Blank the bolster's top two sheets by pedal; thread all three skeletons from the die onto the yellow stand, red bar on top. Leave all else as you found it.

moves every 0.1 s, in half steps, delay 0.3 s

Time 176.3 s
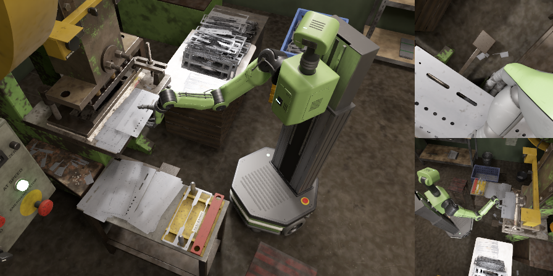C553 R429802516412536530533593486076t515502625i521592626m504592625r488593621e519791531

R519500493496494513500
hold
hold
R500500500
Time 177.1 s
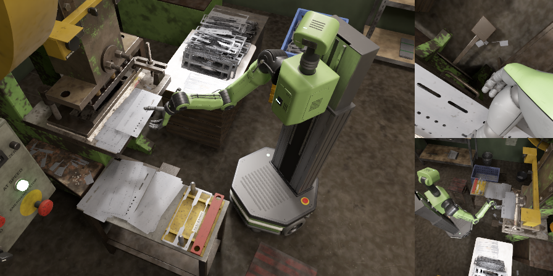C553 R434802513405523522520597485076t515502625i521592626m504592625r488593621e529797537

R500504498t500504500m500495500r500494500
R500504500500498502500i500496500m500495500r500494500
Rt500504500i500495500m500495500r500495500
Rt500504500m500495500r500495500
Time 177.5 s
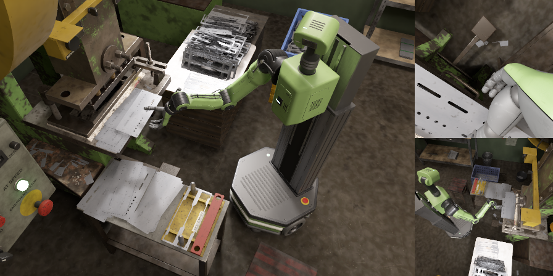C553 R435802513405523521520597485072t515503625i521590626m504590625r488590621e529798537

Ri500495500m500495500r500495500
Rt500504500i500495500m500495500r500495500
Rt500504500i500495500m500495500r500495500
Rt500504500i500495500m500495500r500495500
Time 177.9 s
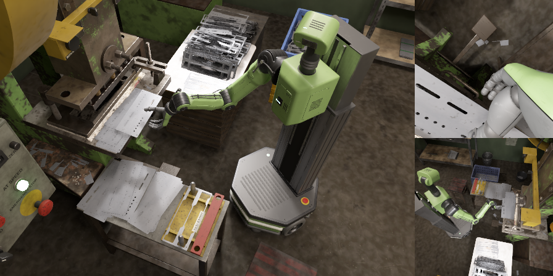C553 R435803513405522521519597485063t515507625i521585626m504584625r488584621e529798537

Rt500504500i500495500m500495500r500495500
Rt500504500i500495500m500495500r500495500
Rt500504500i500495500m500495500r500495500
Rt500505500i500494500m500495500r500495500
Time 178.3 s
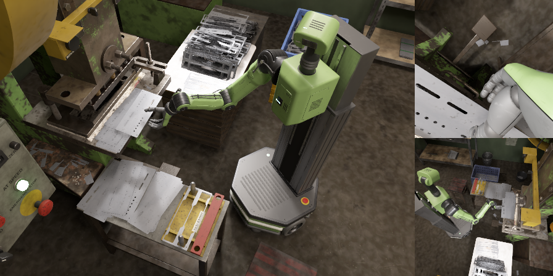C553 R435803513405522521519597485052t515511625i521579626m504578625r488578621e529798537

Rt500505500i500494500m500495500r500496500
Rt500505500i500494500m500495500r500496500
Rt500505500i500494500m500495500r500496500
Rt500505500i500494500m500495500r500496500
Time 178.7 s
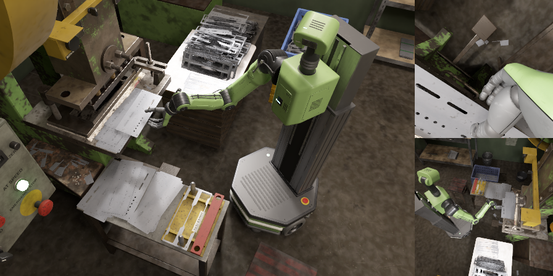C553 R435803513405522521519597485041t515516625i521573626m504572625r488572621e529798537

Rt500506500i500494500m500495500r500496500
Rt500506500i500494500m500495500r500496500
Rt500506500i500494500m500495500r500496500
Rt500506500i500494500m500495500r500496500
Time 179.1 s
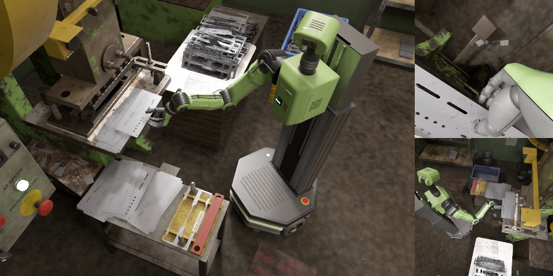C553 R435803513405522521519597485028t515522625i521565626m504566625r488566621e529798537

Rt500506500i500494500m500495500r500496500
Rt500506500i500494500m500495500r500496500
Rt500506500i500494500m500495500r500496500
Rt500506500m500495500r500496500
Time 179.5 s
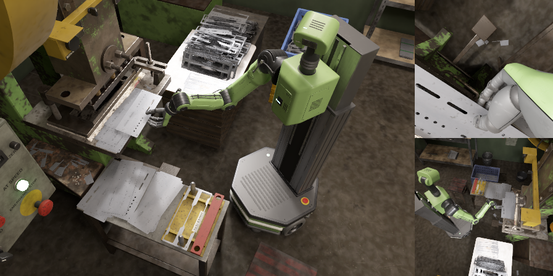C553 R435803513405522521519597485012t515530625i521557626m504559625r488561621e529798537

Rt500506500m500496500r500496500
Rt500502499i500497499m500499500r500494500
Rt501513495i499492497m500498498r500491500
Rt503525489i498486494m501495496r500497499
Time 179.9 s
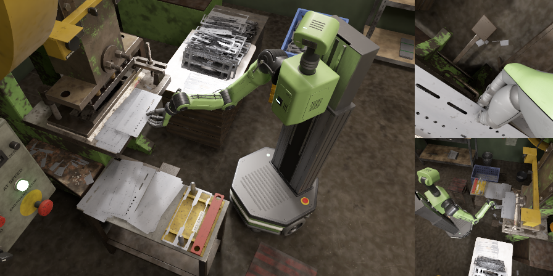C553 R435803513405522521519597485001t515536625i521551626m504553625r488557621e529798537

Rt504533484i498484492m501493496r501495498
R500500498500500498500r501494497
R502498498500498500500r501495498
R502486500503494505500i499484492r501494497
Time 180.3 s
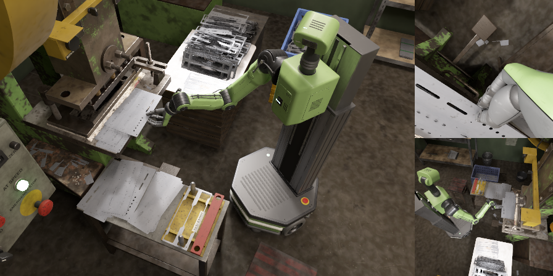C553 R435803513405522521519597485000t515537625i521547625m504551624r487552623e529798537

R500472502507490509500
R493460505509492510500
R486452512507496509500
R476442520506500511500
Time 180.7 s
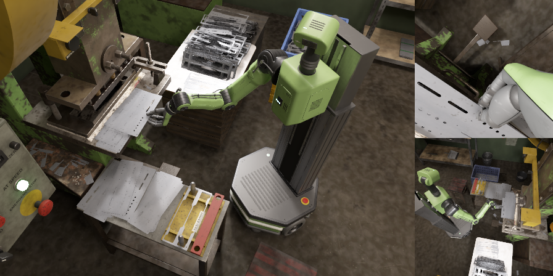C553 R435800514404520518518598488000t515539624i520548625m505551624r487552622e530798539

R469436527506504511500i499482491r500497499
R462436534504508511500
R459442538505510509500
R464454534503508505500
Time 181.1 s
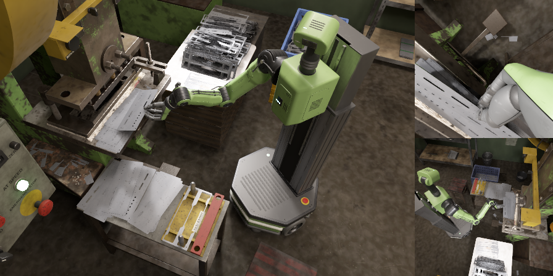C553 R431790517402512517511599493000t515539624i520549625m505550623r488549621e524794541

R471468528504508503500
R485482518
hold
hold
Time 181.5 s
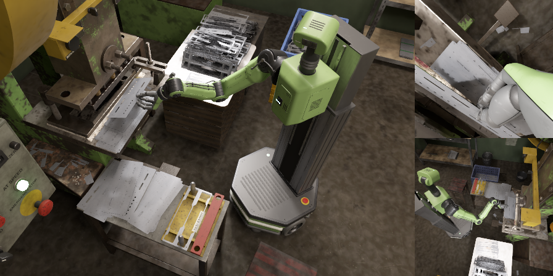C553 R423779523403507523506600495000t515539624i521549625m505549623r487549621e518788542

hold
R500498500
hold
R491500503500500502500
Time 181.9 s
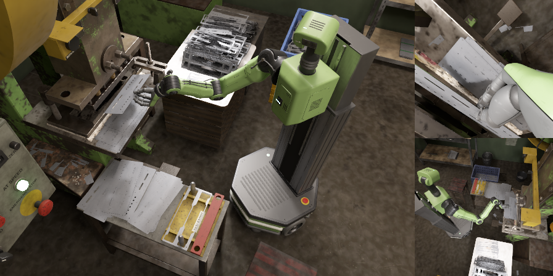C553 R421777526403507525506600496000t515539624i521549625m505549623r487549621e517787543

R470504511499502506500
R450506522496502510500
R436508530496504511500
R434508531498502512500
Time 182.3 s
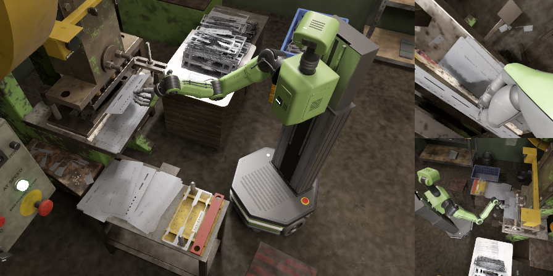C553 R420777526403506525505600496000t515539624i521549625m505549623r487549621e516787542

R437506526
R443506523501500504500
R450504520
R459504517
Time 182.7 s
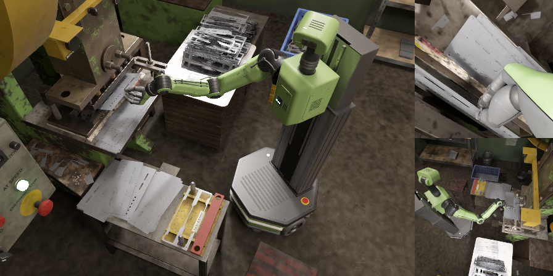C553 R406779532404499526498600494000t515539624i521549625m505549623r487549621e512782542

R476508510
R489512504m500496498r501498499
R498514502
R500516500498500500500
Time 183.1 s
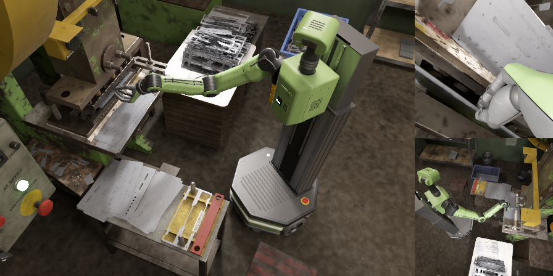C553 R396780536404498527497600494000t515539624i521549625m505549623r487549621e508778540

R502520498496502497500
R503520496497504495500
R502520498496502497500
R502518498496502499500
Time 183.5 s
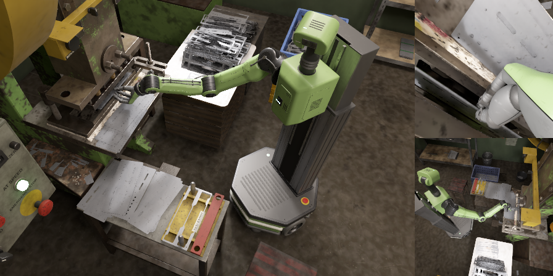C553 R395784536404499526497600493000t515539624i521549625m505550623r488550621e508778539

R502520500i498483492
R500516500
hold
hold
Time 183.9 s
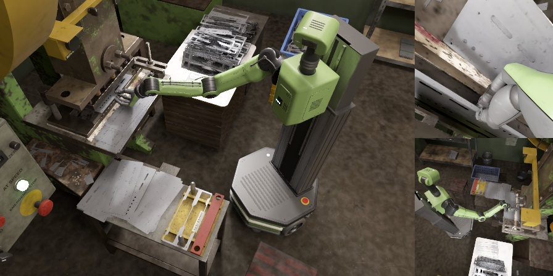C553 R395789536404502528499600491000t515539624i521548625m505550624r488551622e508779539

Ri498484493m500495498r501494497
hold
R500500498
hold
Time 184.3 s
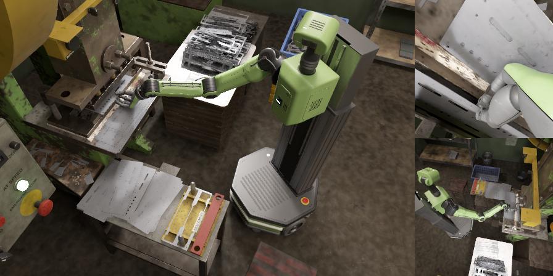C553 R395791536404502528499600490000t515539624i521548625m505550624r488552622e508779538

hold
R501500496
R501498496498500500500
hold
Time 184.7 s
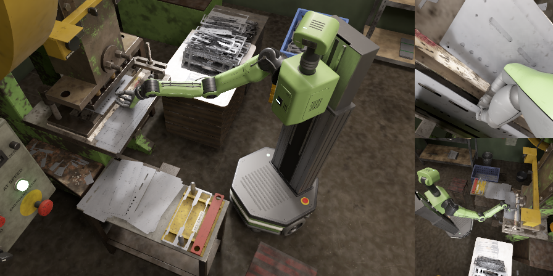C553 R395791536404502528499600490000t515539624i520548625m504550624r488552621e508779539

hold
R500500498
hold
R500500498500500500500t503520492i500489496m500497499r500496498
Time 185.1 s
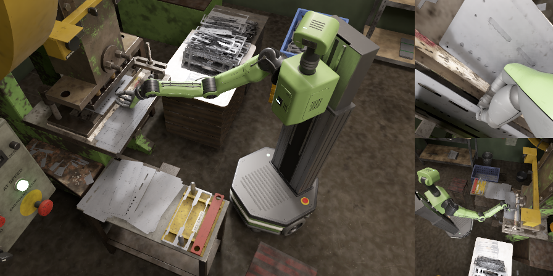C553 R395791536404502528499600490000t514539624i520548625m504550624r488552622e508779538

Rt501505499i500498499m500499500r500499500
Rt500499500i500501500m500501500r500501500
Rt500498500i498503501m500503500r500503500
Rt500498499i500505501m500504500r500504500
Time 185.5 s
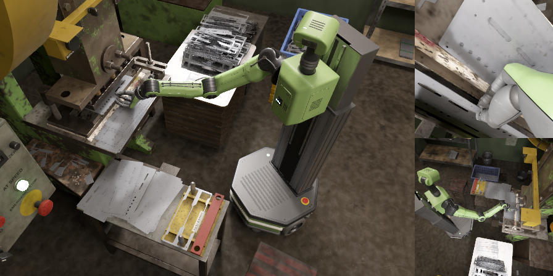C553 R395791536404502528499600490000t515539624i521548625m504551624r488552622e508779538

Rt500496499i499508500m500506500r500507500
Rt500495500i500514500m500509501r500508500
Rt500497500m500510501
Ri501507500m500510502r500503500
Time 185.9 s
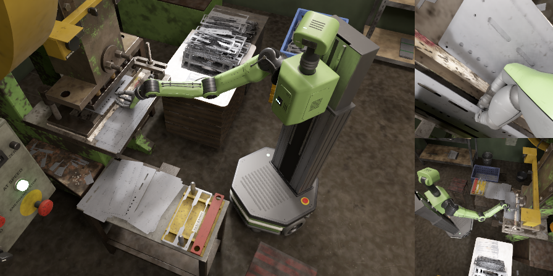C553 R395791536404502528499600490001t515535624i520550626m504553624r488554622e508779538

Ri501501500m500509501
R506508501501502496500i501499500m500508501
R515506496500504490500m499508501
R524502492499508482500i500499500m499508502
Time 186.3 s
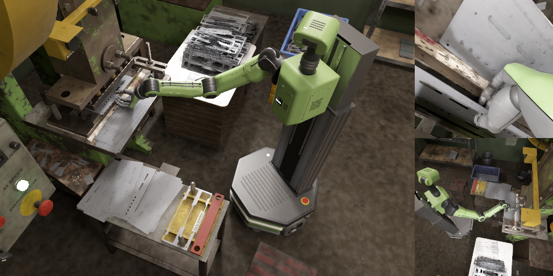C553 R395789536404502528499599490015t515532624i520563625m504559624r488562622e508779538

R528500493498512473500
R525498494497514469500
R517498497497512469500
R509500497495510469500m500499500
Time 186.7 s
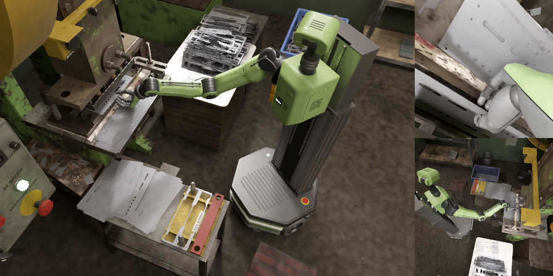C553 R397789535405508531505599489016t515531624i521562625m504563625r488562622e507778537

R507502495495510469500m500495500
R507502493494510475500m501494499
R507506495495508481500
R502508498496506487500
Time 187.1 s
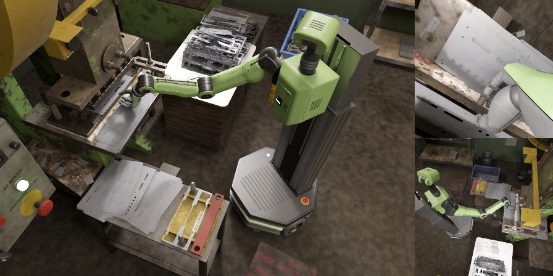C553 R401790534413530538527595485018t515531624i521561625m503567626r488562622e502772531

R491506503497502493500
R483502507
R478498508498496498500
R478498508498496498500
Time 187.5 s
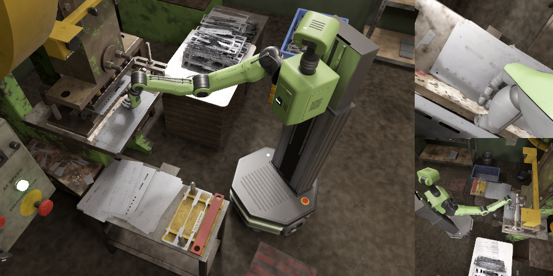C553 R403792533421545542540589480015t515531624i521561625m504562625r488562622e497764527

R478498508498494498500t500500501
R480500509498494498500t500501501
R482500509500494498500
R484500509500494500500
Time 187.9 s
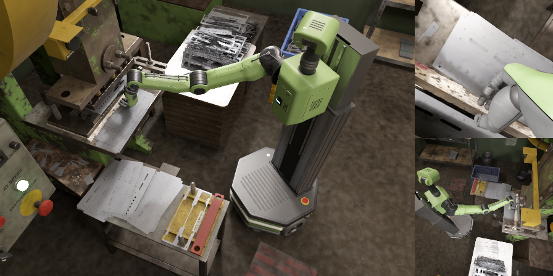C553 R399792535421547540542588479015t515531624i521561625m504562625r488562622e494758526

R486502508500492500500
R486504508500494498500t500499500
R488508508498496498500
R491508507500498500500t499495501
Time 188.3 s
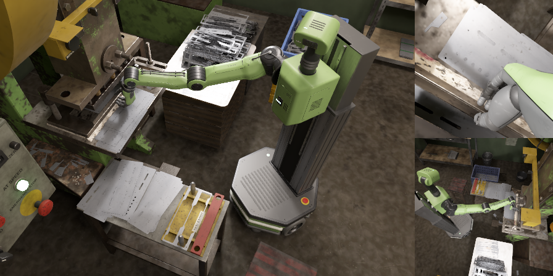C553 R395791536420548536544588481013t515533624i521561625m504562625r488562622e492751525

R495504505502502502500t498493502
R499498504503504505500t498491502
R504492501503504507500t498490502
R511490496501504504500t499497500
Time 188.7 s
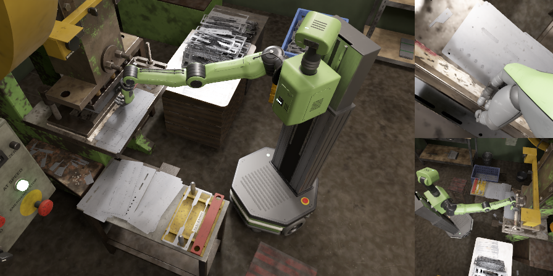C553 R394790536419548533544588482009t516538623i521561625m504562625r488562622e491748525

Rt500501500
Rt501503500
hold
hold
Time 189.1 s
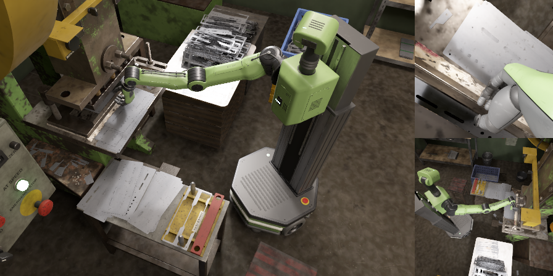C553 R395789537418544536540590482018t514529625i521561625m504562625r488562622e493755526

hold
hold
R500498500
hold
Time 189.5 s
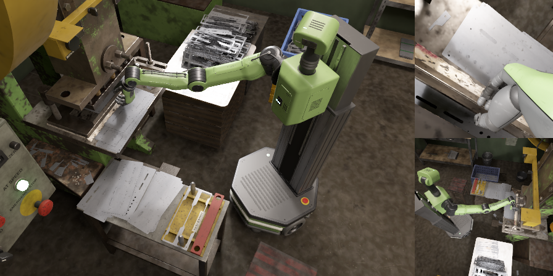C553 R395789536418544536540590482015t515532625i521561625m504562625r488562622e493755526

hold
hold
hold
R513496494502502500500t500506500i500495500m500495500r500495500
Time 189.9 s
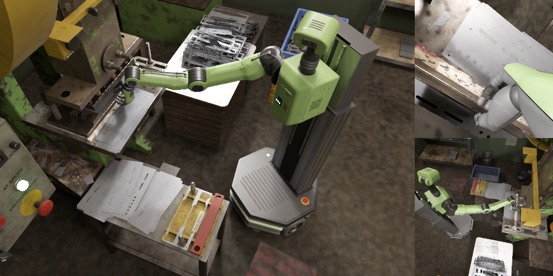C553 R395789536418544536540590482015t515532625i521561625m504562625r488562622e493755526

R528494489502506502500
R541494483501508504500t500506500i500495500m500495500r500495500
R550494480503506505500t500506500i500494500m500495500r500495500
R559498478505502507500t500505500i500495500m500495500r500495500
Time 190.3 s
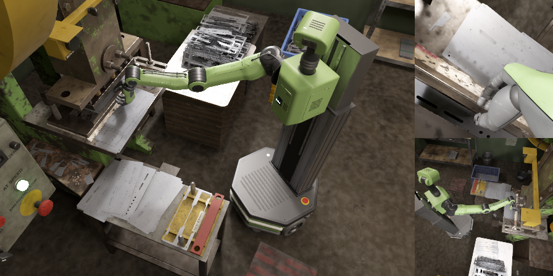C553 R397788536418544538540590482010t515535625i521559626m504559625r488560622e495759527

R565504477507498509500t500504500i500495500m500495500r500495500
R573506476506494511500t500506498i500497498m500499499
R579506475506492511500t501516494i499491496m500497498
R586510474504490511500t502518493i499490496m500497498
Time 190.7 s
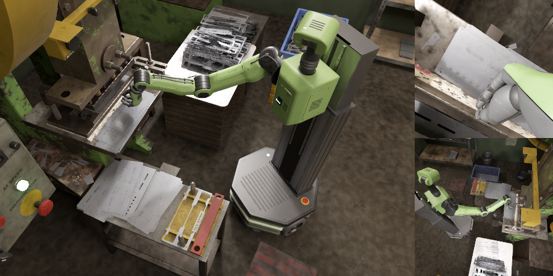C553 R406787532418540541536592483000t515541625i521553626m504554625r488554622e500769529

R592514475503490509500t501508498i499494499m500499500
R595524480503488507500t501503499i500496499
R592536483501488506500
R581556488500488502500t501502499i500497499
